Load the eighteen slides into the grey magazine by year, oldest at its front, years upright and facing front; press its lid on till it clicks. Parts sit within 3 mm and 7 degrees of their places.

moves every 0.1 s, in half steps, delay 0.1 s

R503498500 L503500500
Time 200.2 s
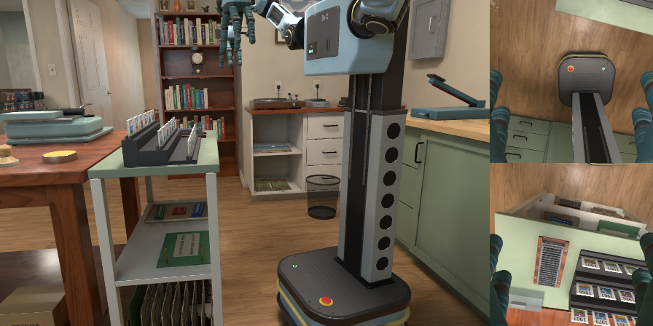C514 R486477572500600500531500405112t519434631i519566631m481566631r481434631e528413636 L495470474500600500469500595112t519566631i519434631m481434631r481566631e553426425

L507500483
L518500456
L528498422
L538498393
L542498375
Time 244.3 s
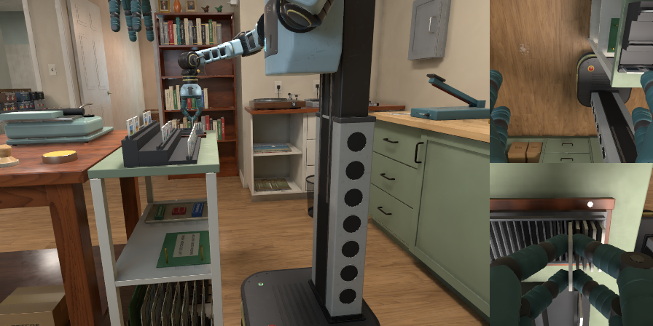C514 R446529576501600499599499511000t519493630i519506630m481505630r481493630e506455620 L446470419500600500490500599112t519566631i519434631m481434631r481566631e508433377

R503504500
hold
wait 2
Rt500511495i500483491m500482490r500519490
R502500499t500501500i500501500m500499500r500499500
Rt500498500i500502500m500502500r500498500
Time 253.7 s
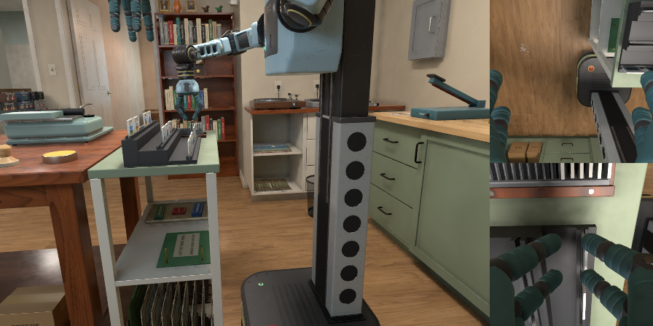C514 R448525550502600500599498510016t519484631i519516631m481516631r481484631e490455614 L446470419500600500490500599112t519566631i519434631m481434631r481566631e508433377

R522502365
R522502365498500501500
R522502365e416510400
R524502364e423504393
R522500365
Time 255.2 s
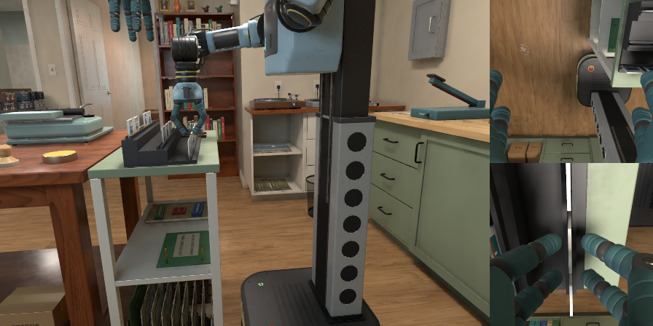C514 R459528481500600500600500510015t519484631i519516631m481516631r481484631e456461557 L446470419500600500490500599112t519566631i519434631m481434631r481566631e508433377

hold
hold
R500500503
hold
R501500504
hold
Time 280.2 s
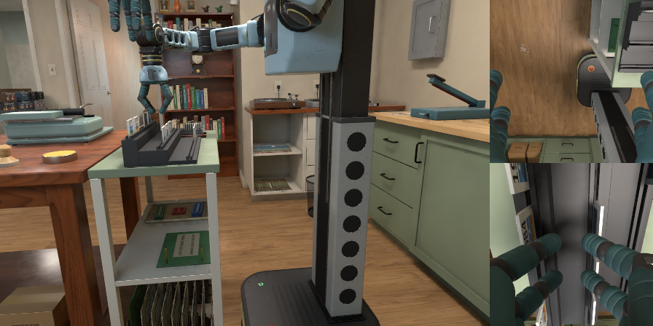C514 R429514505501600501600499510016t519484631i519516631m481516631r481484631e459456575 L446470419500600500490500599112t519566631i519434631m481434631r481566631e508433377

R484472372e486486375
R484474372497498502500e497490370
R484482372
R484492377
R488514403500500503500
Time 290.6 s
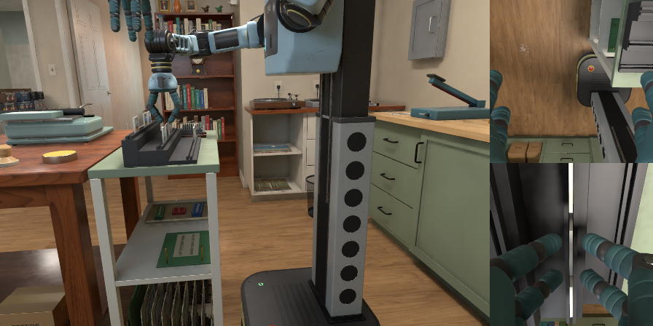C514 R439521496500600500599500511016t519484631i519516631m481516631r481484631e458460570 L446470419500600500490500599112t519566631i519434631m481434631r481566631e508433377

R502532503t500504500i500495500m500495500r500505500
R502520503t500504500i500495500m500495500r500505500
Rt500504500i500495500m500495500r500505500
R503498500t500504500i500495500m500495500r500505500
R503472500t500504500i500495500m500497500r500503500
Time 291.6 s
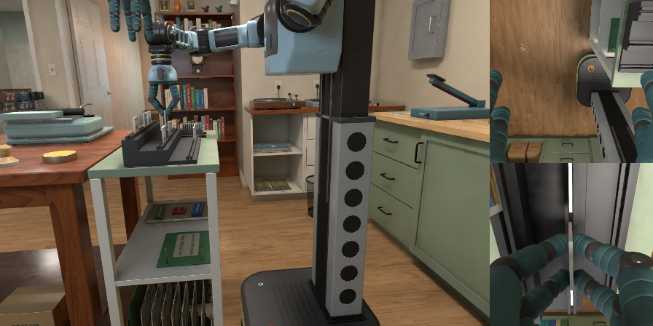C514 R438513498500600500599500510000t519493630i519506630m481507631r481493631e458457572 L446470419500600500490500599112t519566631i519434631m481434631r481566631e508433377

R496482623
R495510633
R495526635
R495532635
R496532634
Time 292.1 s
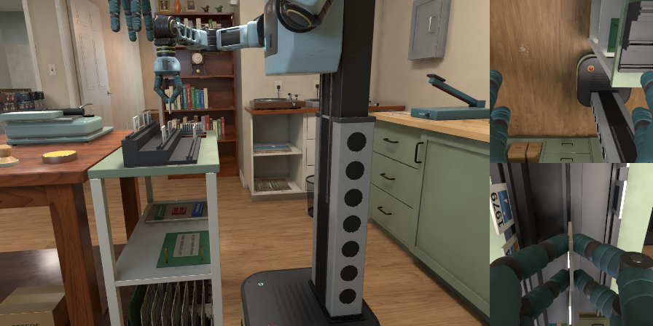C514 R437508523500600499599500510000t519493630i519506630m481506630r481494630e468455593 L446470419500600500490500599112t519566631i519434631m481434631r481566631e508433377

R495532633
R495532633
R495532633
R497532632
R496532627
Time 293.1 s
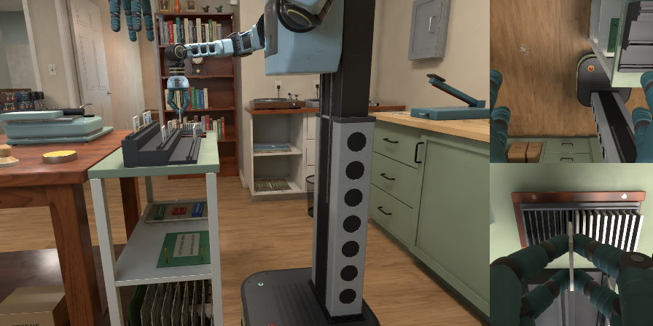C514 R434521574500600499599500511000t519493630i519506630m481506630r481494630e497456617 L446469419500600500490500599112t519566631i519434631m481434631r481566631e508433377

hold
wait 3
R503498498
hold
hold
R502498499
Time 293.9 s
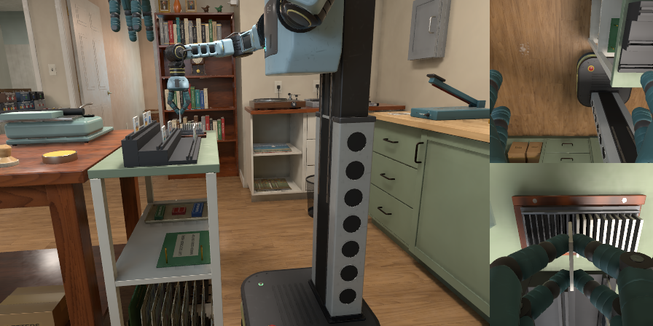C514 R434521574500600500599500510000t519493630i519506630m481506630r481494630e497456617 L446470419500600500490500599112t519566631i519434631m481434631r481566631e508433377

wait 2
R502520499499500498500
R503540500499502496500e487502495
R503546500t500520488
R501536502
R503524500
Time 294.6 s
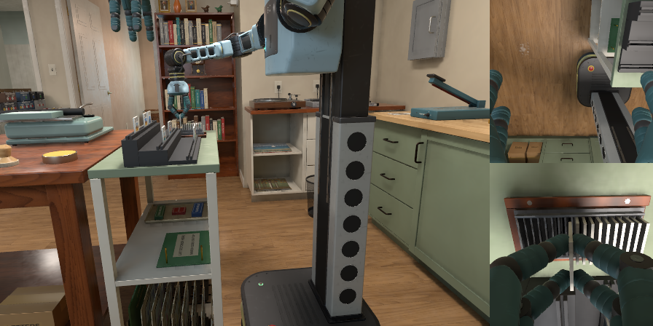C514 R434526574502600499600498510000t519493630i519506630m481506630r481494630e496457616 L446470419500600500490500599112t519566631i519434631m481434631r481566631e508433377

R503516500
R502508499
hold
hold
hold
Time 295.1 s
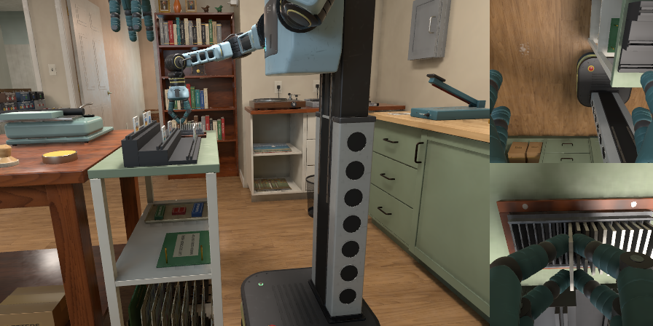C514 R434530574502600499600498510000t519493630i519506630m481506630r481494630e495458616 L446470419500600500490500599112t519566631i519434631m481434631r481566631e508433377

R503500500t500516492i500475484m500473483r500526483
Rt500505498i500491496m500490496r500510496
Rt500499500i500501500m500501500r500499500
R500496497t500497500i500503500m500503500r500497500
R499486481t500495500i500505500m500505500r500495500
R495474457t500492500i500508499m500508499r500492499
R491464424t500494501i500507500m500507500r500493500
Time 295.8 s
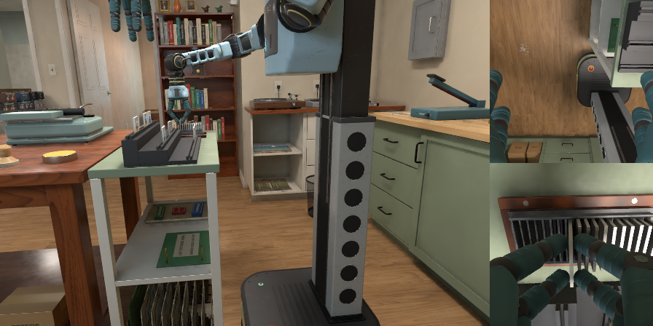C514 R434529573502600499600498509005t519489630i519510631m481511631r481490631e495458616 L446470419500600500490500599112t519566631i519434631m481434631r481566631e508433377

R489460398t500497501m500504500
R487462380r500498500
R486462375500498503500
R487464373
R487464373
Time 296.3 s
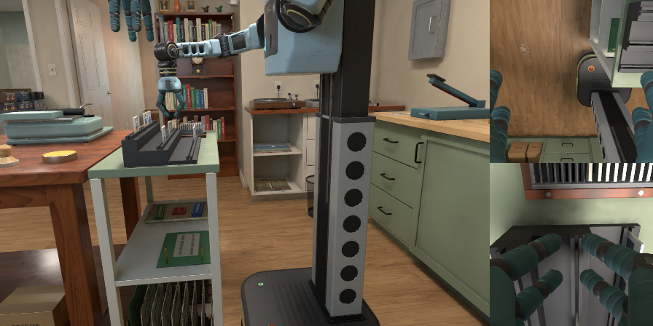C514 R431521549501600500599499510015t519484631i519516631m481516631r481484631e482458608 L446470419500600500490500599112t519566631i519434631m481434631r481566631e508433377

R487466373e424492419
R486466375
R486464375
R486464375
R486464375
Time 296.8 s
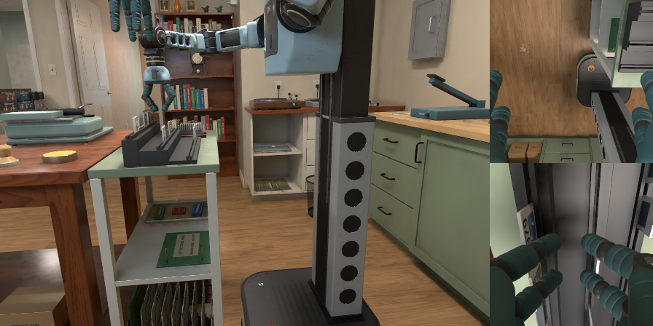C514 R427513521501600500599499510015t519484631i519516631m481516631r481484631e466457590 L446470419500600500490500599112t519566631i519434631m481434631r481566631e508433377

R486464375
R485466374500500503500
R486470375
R486484375
R486504383
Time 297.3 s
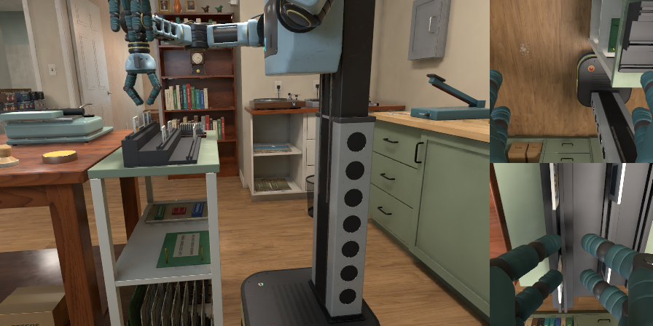C514 R424506492501600501599499510015t519484631i519516631m481516631r481484631e457454564 L446470419500600500490500599112t519566631i519434631m481434631r481566631e508433377

R491530414
R494546450
R499538481
hold
hold
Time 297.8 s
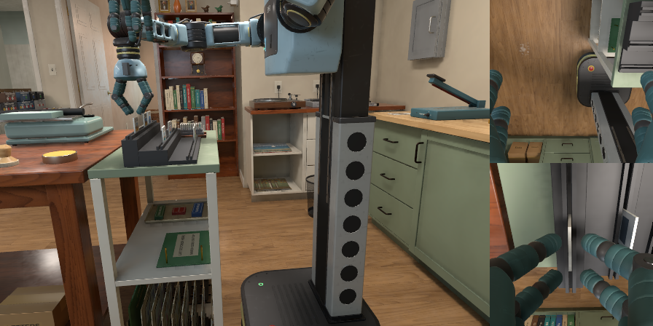C514 R422512477501600500599499510015t519484631i519516631m481516631r481484631e456456546 L446470419500600500490500599112t519566631i519434631m481434631r481566631e508433377

hold
hold
hold
hold
R502500506
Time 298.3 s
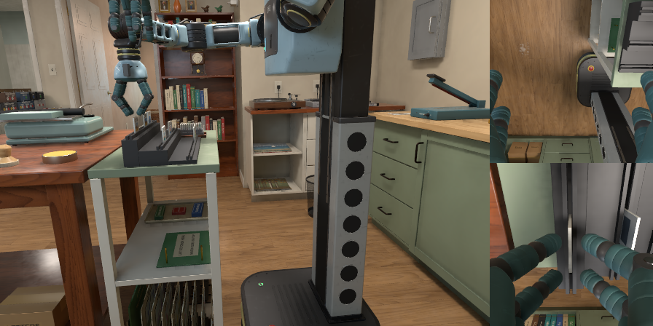C514 R422513477500600500599500510015t519484631i519516631m481516631r481484631e456457546 L446470419500600500490500599112t519566631i519434631m481434631r481566631e508433377

R502500506
hold
hold
hold
R502516503t500505500i500496500m500496500r500504500
R501532504
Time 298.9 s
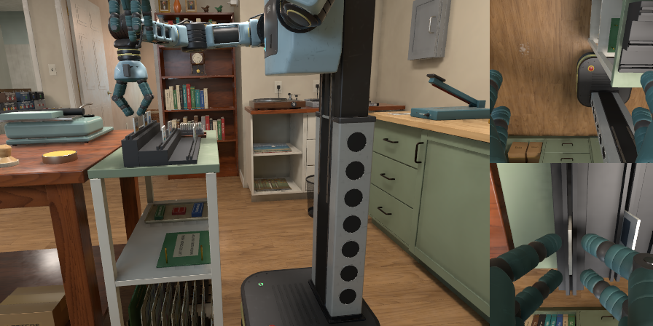C514 R422513478500600500599500510015t519484631i519516631m481516631r481484631e456457546 L446470419500600500490500599112t519566631i519434631m481434631r481566631e508433377

R501534504t500505500i500496500m500495500
R501520502t500505500i500496500m500495500r500504500
Rt500505500i500496500m500495500r500504500
R503496500t500505500i500496500m500495500r500504500
R502470503t500502500i500496500m500495500r500504500
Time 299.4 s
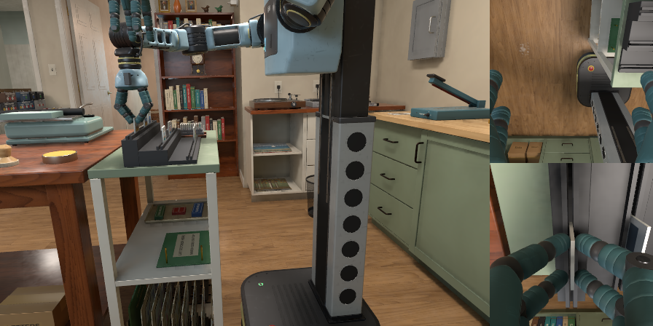C514 R422518478500600500599500510002t519492631i519510631m481509631r481490631e457459546 L446470419500600500490500599112t519566631i519434631m481434631r481566631e508433377

R503446508t500500499i500498501m500501500r500504501
R506442540t500500499i500501500r500504500
R510456574t500511495i500487494m500486493r500512494
R514482607t500520490i500474484m500471483r500523485
R515500626t500525485i500465475m500462473r500531476
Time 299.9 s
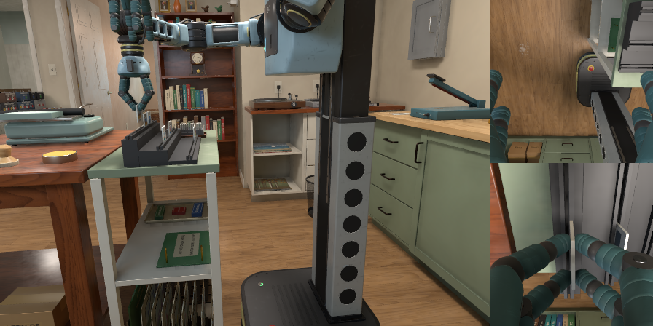C514 R423509485500600500599500511000t519494630i519509631m481508631r481494631e456455553 L446470419500600500490500599112t519566631i519434631m481434631r481566631e508433377

R517514632t500523486i500465475m500464474r500531477
R518518634
R518520634
R518520634
R518520634
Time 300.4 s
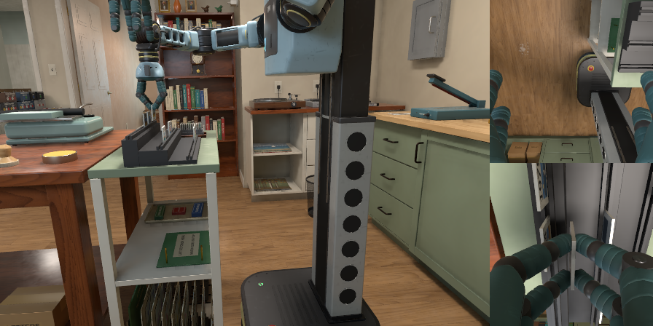C514 R426512514499600499599501510000t519495630i519508631m481507631r481494630e461457580 L446470419500600500490500599112t519566631i519434631m481434631r481566631e508433377

R518520634
R518520634
R517518632e571492580
R517518632
R517518632
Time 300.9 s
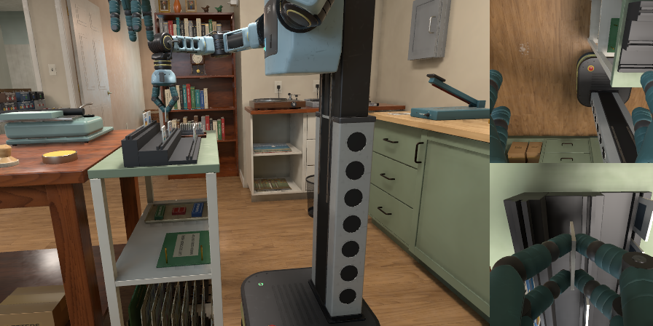C514 R429517544500600499599500510000t519495630i519508631m481507631r481494630e475457602 L446470419500600500490500599112t519566631i519434631m481434631r481566631e508433377

R517518632
R518518627
R516516606
R511510578
R507506544t500521487i500465475r500531477
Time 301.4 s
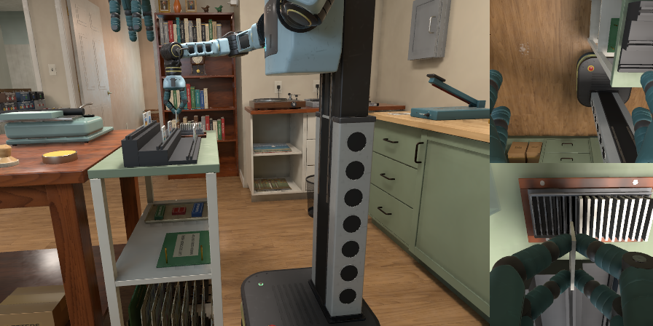C514 R432521571500600499599500510000t519495630i519508631m481507631r481494630e493456615 L446469419500600500490500599112t519566631i519434631m481434631r481566631e508433377

hold
hold
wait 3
R502498499
R502498496
hold
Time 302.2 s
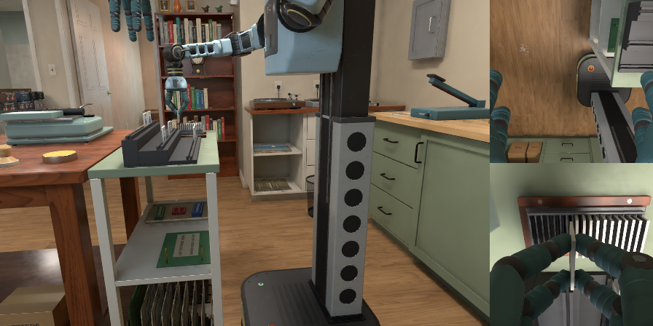C514 R432521575500600500599500510000t519495630i519508631m481507631r481494630e496456616 L446470419500600500490500599112t519566631i519434631m481434631r481566631e508433377

R502498496
hold
hold
hold
R500518500500496497500
R500538500501494494500
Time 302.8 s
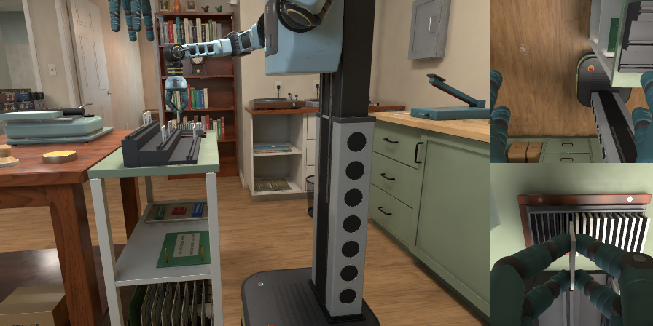C514 R432521574500600500599500510000t519495630i519508631m481507631r481494630e495456616 L446470419500600500490500599112t519566631i519434631m481434631r481566631e508433377

R500544500501494494500
R500538500
R501526502
R503518500
hold
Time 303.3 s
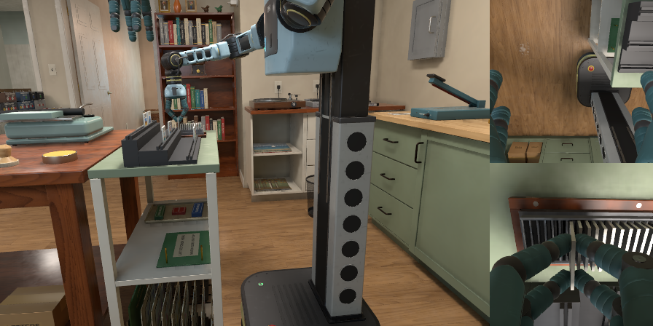C514 R432529574503600500599497514000t519495630i519508631m481507631r481494630e493458615 L446470419500600500490500599112t519566631i519434631m481434631r481566631e508433377

R502504499t500521488i500465474
hold
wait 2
Rt500516492i500472482m500472483r500525484
R503500500t500506497i500490495m500490495r500509495
Rt500499500i500501500m500501500r500499500
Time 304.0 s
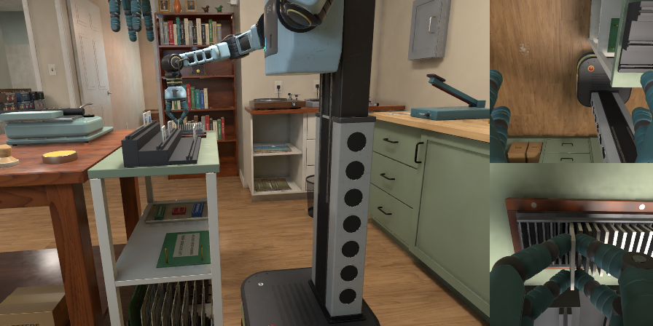C514 R432531574503600500599497514000t519495630i519508631m481507631r481494630e493458615 L446470419500600500490500599112t519566631i519434631m481434631r481566631e508433377

R502496499t500497500i500503500m500503500r500497500
R499478488t500495500i500505500m500505500r500496500
R493458473t500490500i500508500m500508500r500491500
R483444444498502501500t500492500i500506500r500493500
R476440417i500503500m500504500
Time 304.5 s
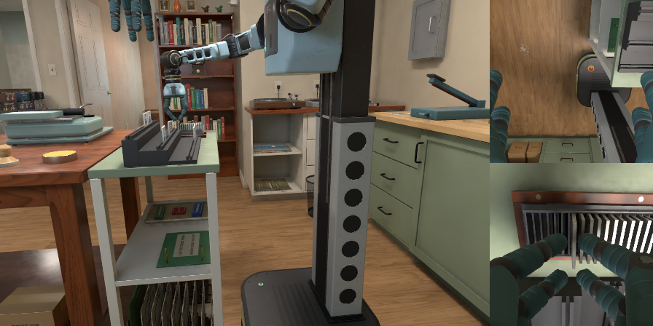C514 R431526571503600500599497513012t519487631i519515631m481514631r481487630e492458614 L446469419500600500490500599112t519566631i519434631m481434631r481566631e508433377

R469440397500502503500e433490457
R466446389r500499501e425490445
R464450386500502503500e424490436
R465454383500502503500e421488426
R465460383500502503500
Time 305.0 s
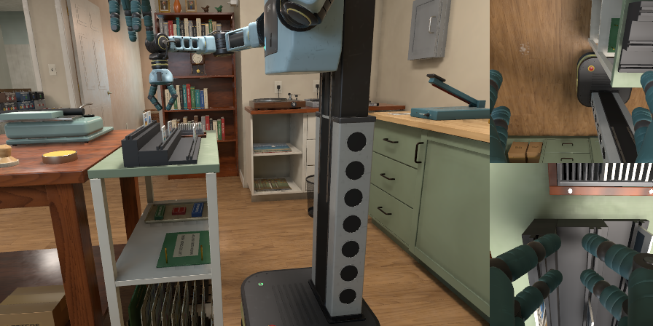C514 R423514548502600500599498512017t519484631i519517631m481516631r481484631e478456604 L446470419500600500490500599112t519566631i519434631m481434631r481566631e508433377

R467470386500502503500
R475494408
R482518437
R493522469
hold
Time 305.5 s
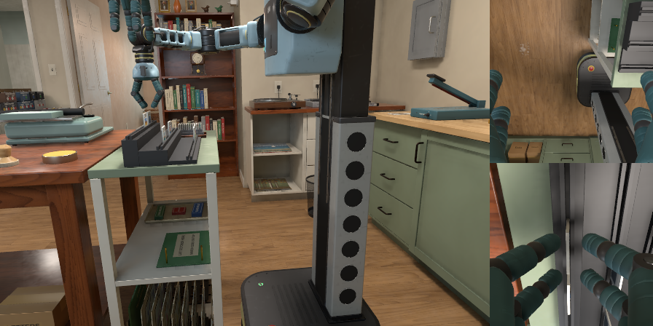C514 R417512527501600500599499511017t519484631i519517631m481516631r481483631e465455588 L446470419500600500490500599112t519566631i519434631m481434631r481566631e508433377

R502504499500500503500
R501500502
hold
hold
hold
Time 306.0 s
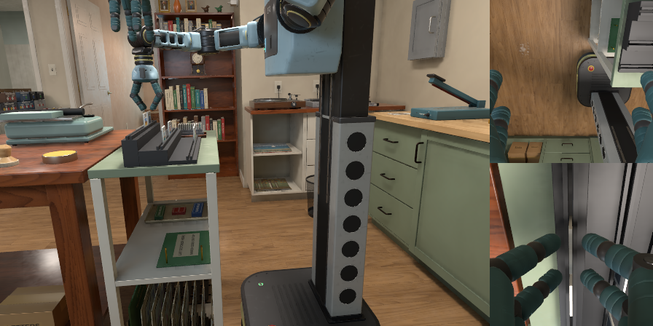C514 R417513527500600500599500511017t519484631i519517631m481516631r481483631e464456587 L446470419500600500490500599112t519566631i519434631m481434631r481566631e508433377

R502500503
hold
hold
hold
R501516502t500504501i500495500m500495500r500506500
R501532502
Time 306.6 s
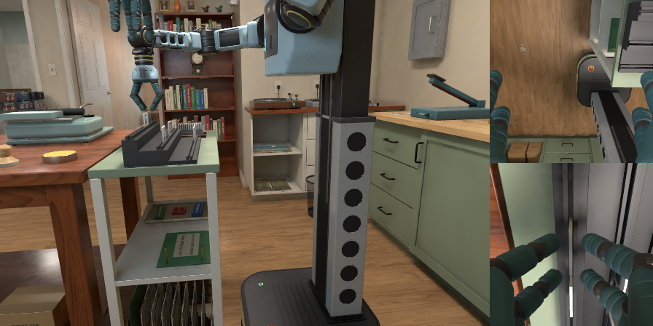C514 R417513527500600500599500511017t519484631i519517631m481516631r481483631e464456587 L446470419500600500490500599112t519566631i519434631m481434631r481566631e508433377

R501532502t500504500i500495500m500495500r500506500
R503520500t500506500i500495500m500495500r500506500
R503508500t500506500i500495500m500495500r500506500
R503498500t500505500i500495500m500495500r500506500
R504472502t500505500i500495500m500499500r500501500
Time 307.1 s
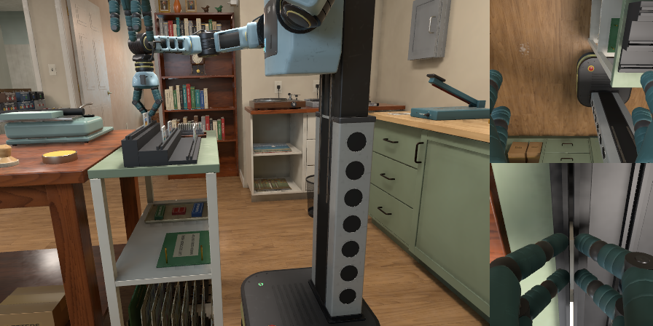C514 R417518527500600500599500511002t519491631i519510631m481509631r481492632e464458587 L446470419500600500490500599112t519566631i519434631m481434631r481566631e508433377

R503446508t500506497i500492496m500491496r500509495
R511446536t500514492i500479488m500477487r500523487
R522466570t500522486i500467477m500467477r500533476
R532498602t500523485i500466475m500465474r500534474
R535518617t500522486m500466475
